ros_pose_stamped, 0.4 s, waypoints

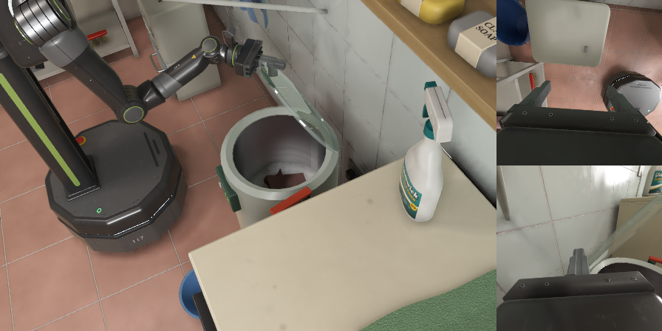R 619 -355 766, 73 -68 -9, -68 -73 2, 0. L 395 564 768, 0 0 -100, 0 -100 0, 110. Camera 238 -1318 1696, 14 59 -80, 91 -39 -13
right_pose: {position: {x: 0.6187, y: -0.3547, z: 0.7664}, orientation: {x: 0.688, y: -0.264, z: 0.626, w: 0.255}}
right_gripper: {position: 0.0000}
left_pose: {position: {x: 0.3950, y: 0.5638, z: 0.7684}, orientation: {x: 1.000, y: 0.000, z: -0.001, w: 0.001}}
left_gripper: {position: 0.1100}

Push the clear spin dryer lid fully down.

right_pose: {position: {x: 0.5410, y: -0.3849, z: 0.7672}, orientation: {x: 0.768, y: -0.314, z: 0.514, w: 0.217}}
right_gripper: {position: 0.0002}
left_pose: {position: {x: 0.3938, y: 0.5638, z: 0.7693}, orientation: {x: 1.000, y: 0.001, z: 0.000, w: 0.000}}
